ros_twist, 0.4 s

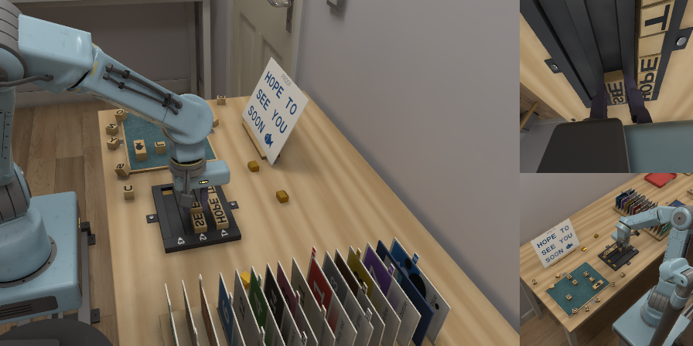R 418 -103 31, 0 -1 -100, 100 1 0, 23. Camera 302 -829 632, 27 77 -58, 95 -30 5

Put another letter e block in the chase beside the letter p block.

twist: {linear: {x: 0.000, y: -0.005, z: -0.023}, angular: {x: 0.00, y: 0.00, z: 0.00}}
gripper: {position: 0.017}
